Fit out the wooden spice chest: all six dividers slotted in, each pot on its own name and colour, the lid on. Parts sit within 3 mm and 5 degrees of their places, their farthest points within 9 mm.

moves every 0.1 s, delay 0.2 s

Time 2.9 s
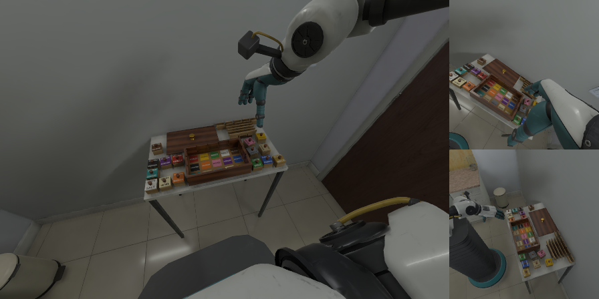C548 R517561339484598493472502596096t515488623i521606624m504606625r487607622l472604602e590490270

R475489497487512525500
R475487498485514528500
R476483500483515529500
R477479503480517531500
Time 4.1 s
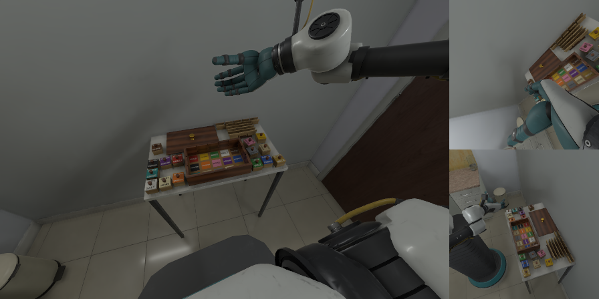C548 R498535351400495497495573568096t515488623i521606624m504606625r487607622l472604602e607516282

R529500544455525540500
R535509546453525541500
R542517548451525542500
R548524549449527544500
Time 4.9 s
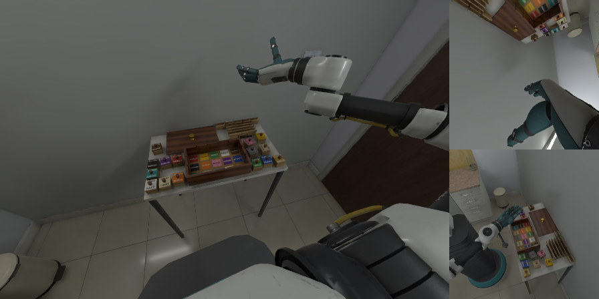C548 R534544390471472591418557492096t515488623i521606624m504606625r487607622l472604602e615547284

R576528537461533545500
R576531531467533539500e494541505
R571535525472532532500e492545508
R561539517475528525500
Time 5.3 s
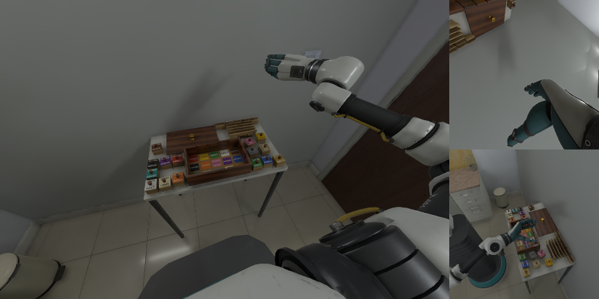C548 R565557404517522596401500517096t515488623i521606624m504606625r487607622l472604602e615561285

R550541511476525521500
R540545506476522520500
R528547502476519519500
R518547498477516518500
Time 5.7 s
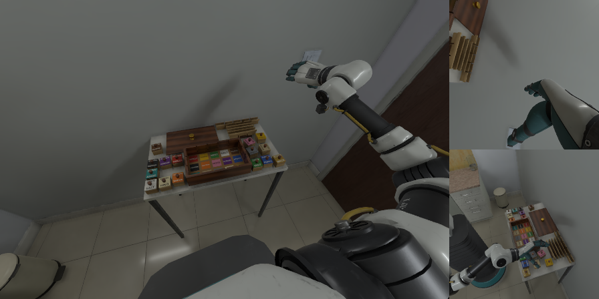C548 R586576409533560573416482552096t515488623i521606624m504606625r487607622l472604602e609576289

R507545495477513518500
R499542493478511517500
R491537492479509515500
R486534491480507514500
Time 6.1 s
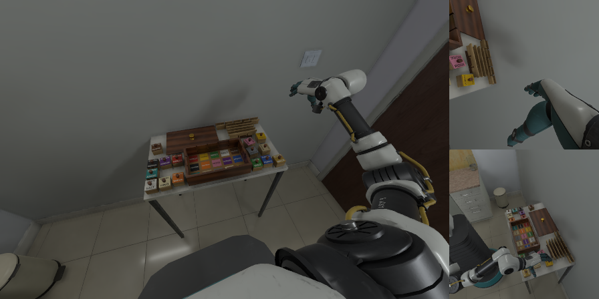C548 R590596407525586545432483572096t515488623i521606624m504606625r487607622l472604602e602586295

R484529490482505512500
R482524490483503511500
R482519490485502510500
R482515491487502508500
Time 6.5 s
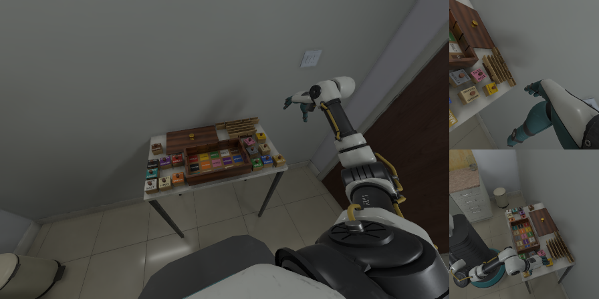C548 R584609402512597519440491580096t515488623i521606624m504606625r487607622l472604602e594591300

R485512492490501506500
R487508493492500505500
R489506494493500504500
R493502496496500503500
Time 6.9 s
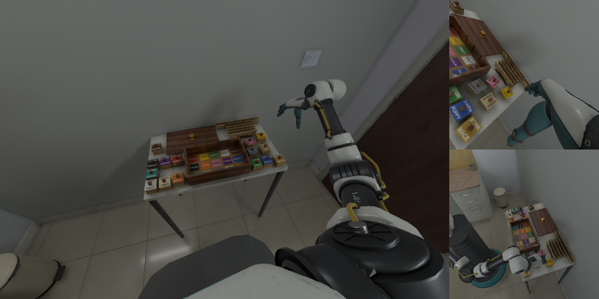C548 R578615399502600504442498581096t515488623i521606624m504606625r487607622l472604602e589593303

R496501497498500501500
hold
hold
hold
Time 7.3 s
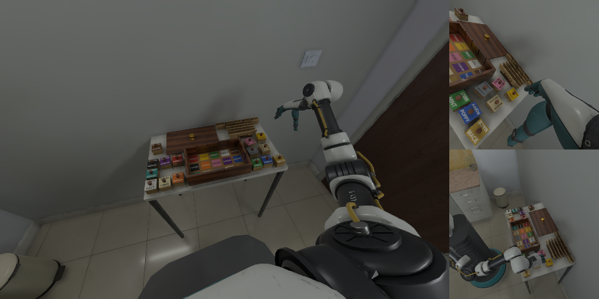C548 R576616398500600500442500581096t515488623i521606624m504606625r487607622l472604602e587594304

hold
R499497499
R499496498
R498496497
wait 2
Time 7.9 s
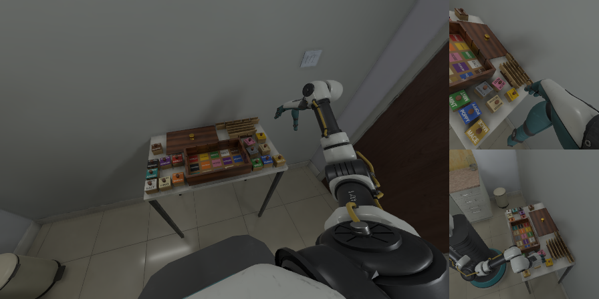C548 R576615398500600500442500581096t515488623i521606624m504606625r487607622l472604602e588594304

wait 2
Rr500498500
Ri501500500m501500500r500475500l501490505
Ri502500500m502500500r501445484l504460505
Rr502440459l507438484
Ri502500500r502461446l506447457
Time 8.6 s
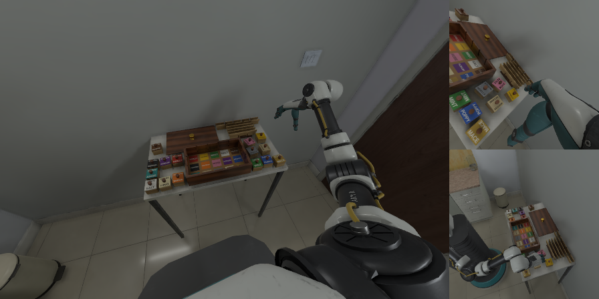C548 R576615398500600500442500581096t515488623i522606624m504606625r487591622l472599605e588594304

Rr502486465l503475456
Rl500497472
Rr500500498l500501493
Rr500501495l500501496 B500500501
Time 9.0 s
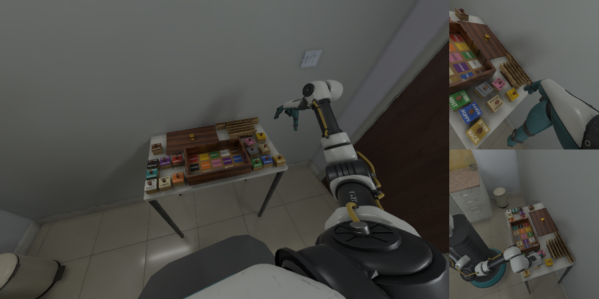C548 R576615398500600500442500581096t515488623i524605624m506606625r490540571l479538566e588594304

B499498507
Rr500500498 B498494517
R500498499r500500499 B498489530
B497486541
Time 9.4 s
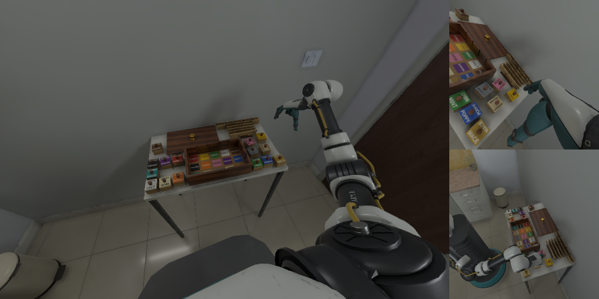C548 R576615398500600500442500581096t515488623i524605624m506606625r490540566l478539560e588594305

B496482551
B495479560
B495477567
B495475574
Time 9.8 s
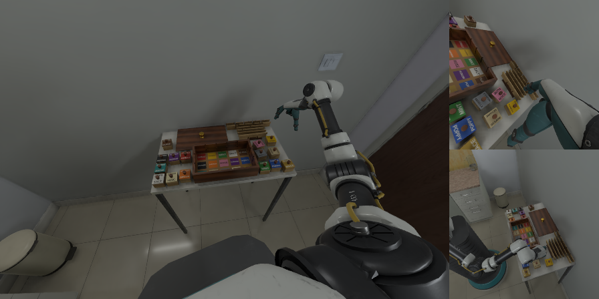C548 R576615398500600500442500581096t515488623i524605624m506606625r490540566l478539560e587594307

B495474576
B495472579
B495473578
B495474576
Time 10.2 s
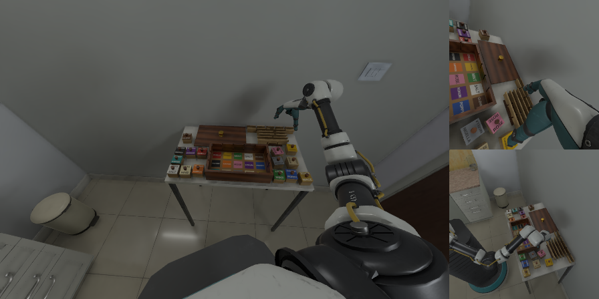C548 R576615398500600500442500581096t515488623i524605624m506606625r490540566l478539560e587594308

B495475572
B495477567
B495480559
B496483551
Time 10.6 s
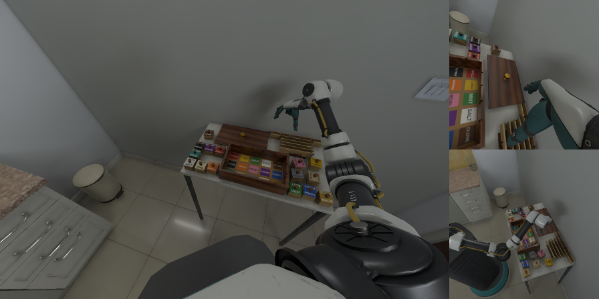C548 R575615398500600500442500581096t515488623i524605624m506606625r490540566l478539560e587594307

B497486540
B498490529
B498494517
hold
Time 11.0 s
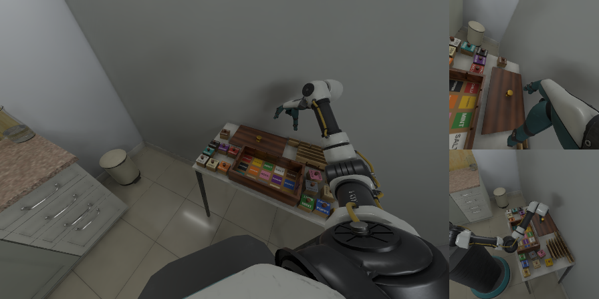C548 R575615398500600500442500581096t515488623i524605624m506606625r490540566l478539560e587594305

hold
hold
hold
hold
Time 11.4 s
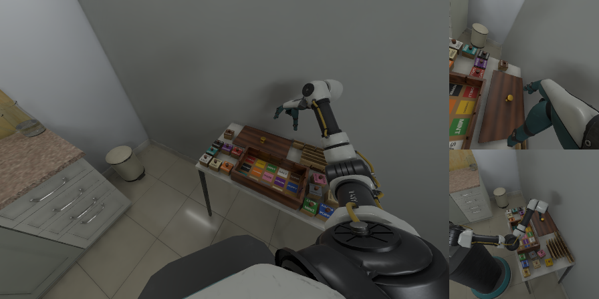C548 R575615398500600500442500581096t515488623i524605624m506606625r490540566l478539560e588594304

R502497499500501500500t500502501i500497501m500498500
R504494498500502500500t500512501i500485501m500488500
R509492497501505500500t500511501
R516491497502509501500t500513501i500489500m500488500
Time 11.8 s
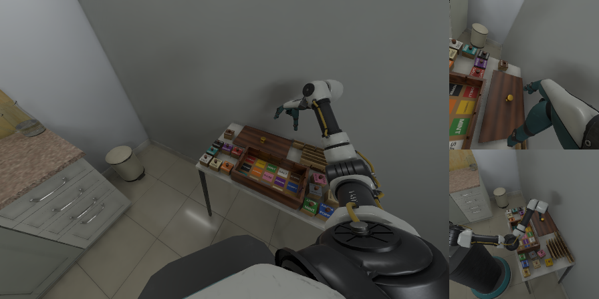C548 R576615398500600500442500582096t515489623i524604625m506605625r490540566l478539560e588593304

R525492496502513501500t500512500i500490500m500488500
R532493496502515501500t500512500i500489500m500488500
R535495496502517501500t500511500i500489500m500488500
R535495496503517501500t500511500i500489500m500488500
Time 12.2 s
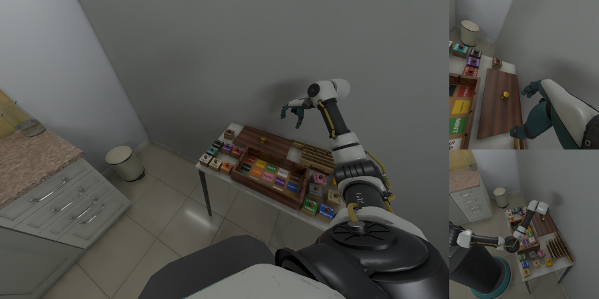C548 R584613397499600502454498589066t515506625i524586626m506588625r490540566l478539560e596590299

R534496496503518501500t500510500i500488500m501488500
R534496495503517501500t500509500i500487500m501488500
R534497496503518500500t500509500i500488500m500488500
R534497496503517500500t500510500i500493500m500495500
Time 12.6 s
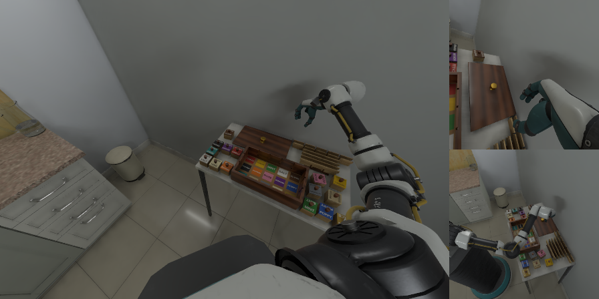C548 R597612396499600505476495597039t515519625i524571626m506573625r490540566l478539560e605583292

R534499496503518500500t500510500i500496500m500494500
R534501496503518500500t500503499i499496499m500497499
R534505496503517500500t501511496i499493497m499491497r500500498l501500498
R534508496503517499500t500504499i500498499m500498499r500501500l501500500
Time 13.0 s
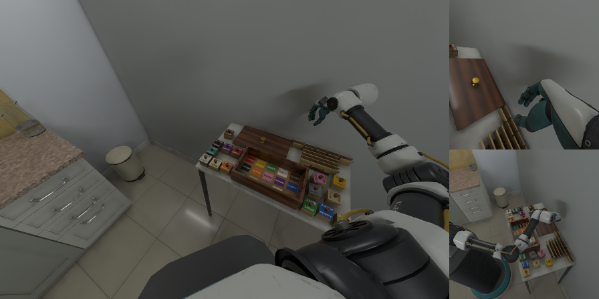C548 R611612396500600509499491600018t515530625i524562626m507564626r490540566l478539560e612575286

R533513495503517499500t500510498i500497499m500496499r500500498l501500498
R532519495503517499500t501513496i499495499m500496498r500500497l500500497
R531526496503516499500t499496501i500504501m500502501r500500501l500500501
R529533496502515499500t499492503m500504502r500500502l500500502
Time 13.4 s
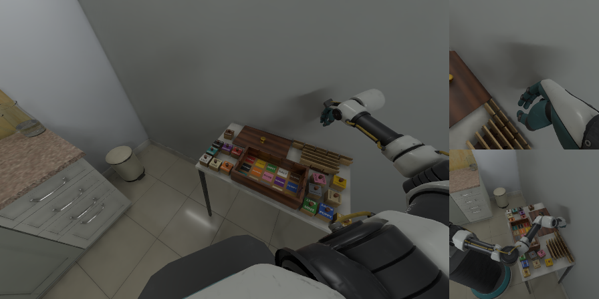C548 R625616395503599513522487597005t516538622i523557624m506559624r490540565l479539558e614572283

R524540496502513499500r500500502l500500502
R519545497501511499500r500500501l500500501
R514549497501508499500
R510550498501506499500
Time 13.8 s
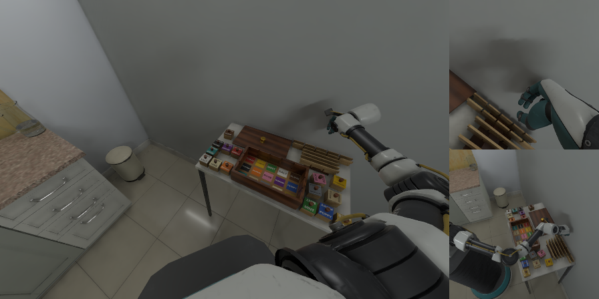C548 R636630394506599515540484590013t515533624i523561625m506561625r490540565l479539559e607587285

R506548498501504499500
R503543498
R500532498500501499500
R499522498
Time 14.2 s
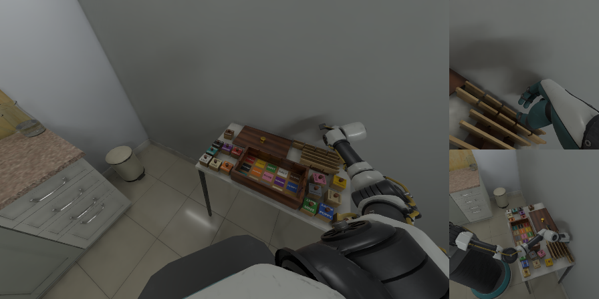C548 R641650394507599515547483587014t515532625i523562625m506562625r490540566l479539560e597599289

R499513498
R499507499
hold
hold
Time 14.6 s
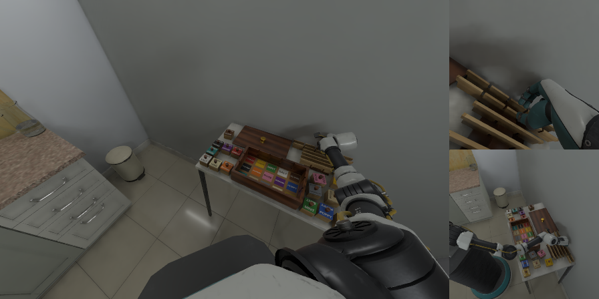C548 R641659393508599515547483587014t515532625i523562625m506562625r490540566l479539560e593602292

hold
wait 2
R498498497
hold
hold
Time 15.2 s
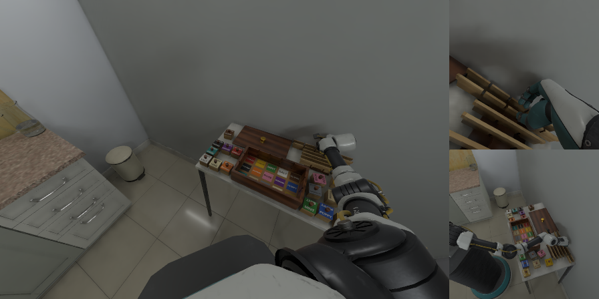C548 R641660394508599515547483586014t515532625i523562625m506562625r490540566l479539560e592602292

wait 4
R499503498501501500500
R499510498
R499514498
R499512499
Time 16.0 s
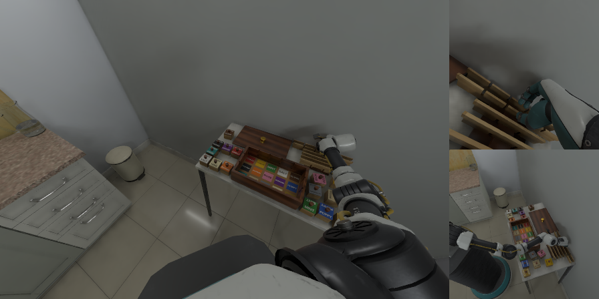C548 R641661393508598515548483586014t515532625i523562625m506562625r490540566l479539560e591603293

R499506499
hold
hold
hold
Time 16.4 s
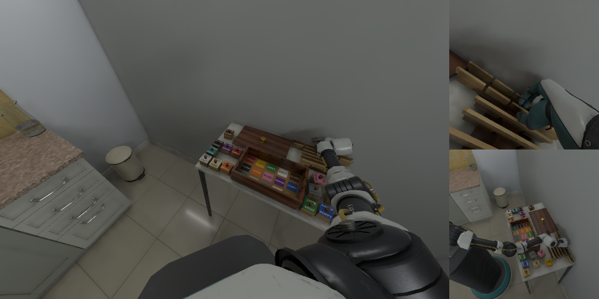C548 R641666394508598516548482586014t515532625i523562625m506561625r490540566l479539560e588603296

R498499498t500506500i500496500m500495500
R498500498
Rt500506500i500496500m500495500
Rt500506500i500495500m500495500
Rt500501500m501500500
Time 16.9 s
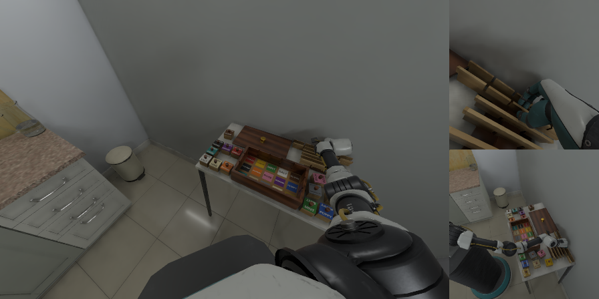C548 R641666394508598516548482586006t515537625i523558625m506557625r490540566l479539560e588603296

Ri500495500
Rt501510497i499497499m500496498
Rt503524490i498492496m499489495r500500497l500500498
Rt504535483i497486493m498484492
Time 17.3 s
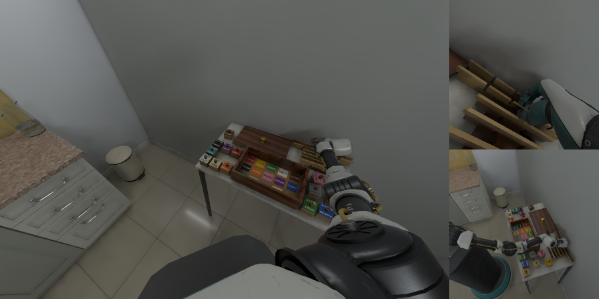C548 R641666394508598516548482586003t515537625i524555626m507556625r490540566l479539560e588603296

Rt505536481i497484492m498483491r500500497l501500497
Rr500500497
Rl503497500
hold
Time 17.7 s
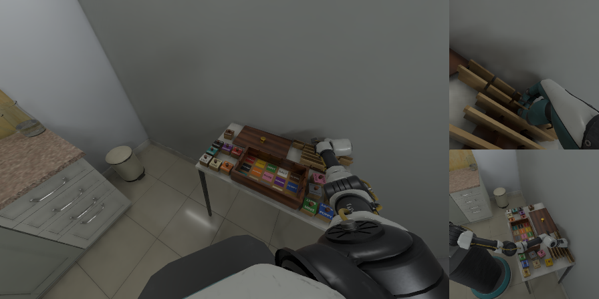C548 R641666394508598515548482586000t515541624i525555625m506555625r490540563l479539557e588603296

hold
Rl501498501
hold
Rl501499501
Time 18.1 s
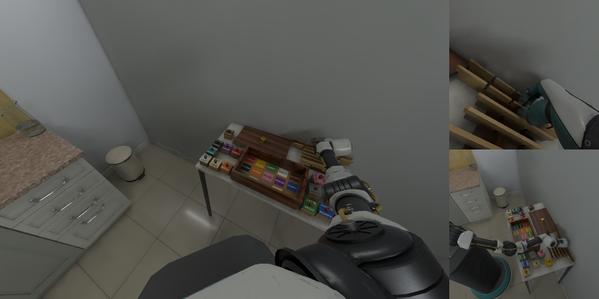C548 R641666394508598515548482586000t515541624i525555625m505555625r490540561l481536557e588603296

hold
hold
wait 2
R498495498
R498491498
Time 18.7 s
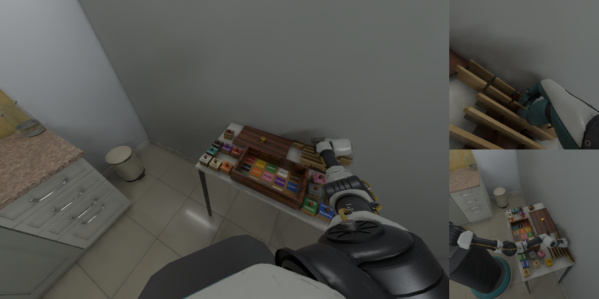C548 R641666394508598516548482586000t515541624i525554625m505555625r490540561l481535558e588603296

R498484498
R496477497
R490464497
R481455496
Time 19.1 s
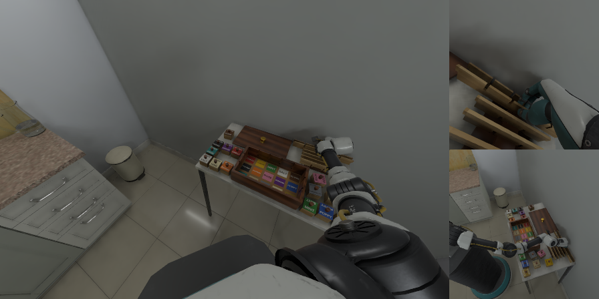C548 R641662394508598516548482586000t515540624i525554625m505555625r490540561l481535558e591603293

R467452494
R454459492
R444470489499500501500
R440480486
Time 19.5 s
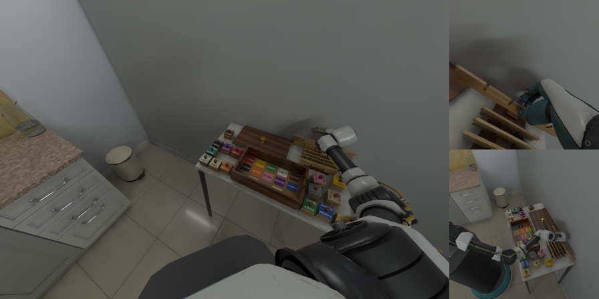C548 R630646392509598516548482586000t515540624i525554625m505555625r490540561l481535558e602598283

R438490483
R438496480
R440499477499501501500
R441499474
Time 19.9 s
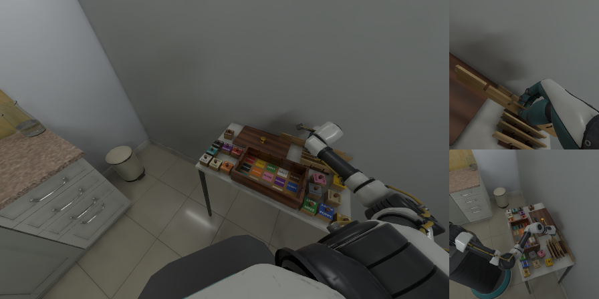C548 R607641386508599515548483586000t515540624i525554625m505555625r490540561l481535558e605599277

R442499471
R444499469499500501500
R445500466
R447501463
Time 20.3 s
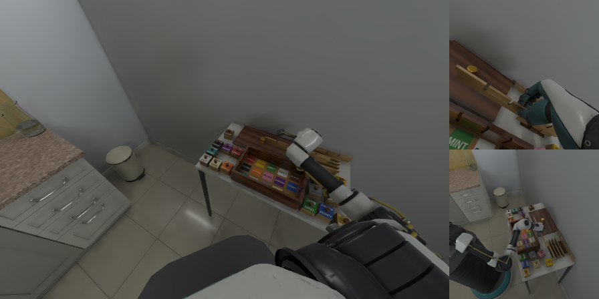C548 R585641375508599514549484586000t515540624i525554625m505555625r490540561l481535558e598610272

R449503461499500501500
R452504460
R458505462498500500500
R464507466
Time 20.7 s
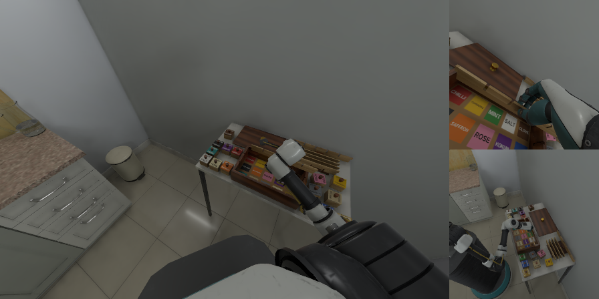C548 R566642360507599514549485586000t515540624i525554625m505555625r490540561l481535558e581626263

R475507475499500500500
R485507485
R493505493
R497504498
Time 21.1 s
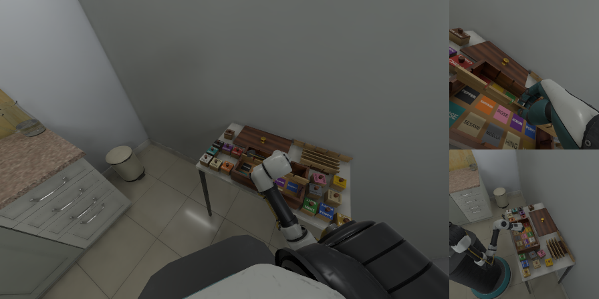C548 R556645350507599513550485586000t515540624i525554625m505555625r490540561l481535558e565634254

hold
hold
R498499499
hold
